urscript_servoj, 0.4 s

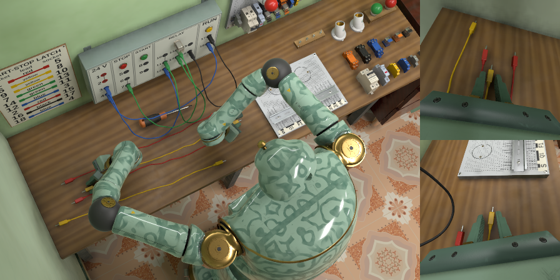R joints 108 2 -128 101 -130 116 -40, 428 -143 819, 10 -67 -74, -99 -15 0, 27. L joints 109 40 -133 98 -149 103 -66, 522 397 818, 11 66 -74, 99 -16 0, 21. Torso joints 255. Base. Camera 17 493 2606, 21 -27 -94, -60 -79 10
servoj([1.8841, 0.0399, -2.2358, 1.7586, -2.2654, 2.0163, -0.7026]) # right
rq_move(193) # right
servoj([1.9098, 0.7066, -2.3170, 1.7088, -2.6014, 1.8003, -1.1510]) # left
rq_move(207) # left
set_torso([0.255])
set_base([0.000, 0.000, 0.0000])

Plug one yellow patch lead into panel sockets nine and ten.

servoj([1.8820, 0.0387, -2.2368, 1.7545, -2.2653, 2.0141, -0.7038]) # right
rq_move(255) # right
servoj([1.9085, 0.7053, -2.3178, 1.7091, -2.6025, 1.8005, -1.1489]) # left
rq_move(255) # left
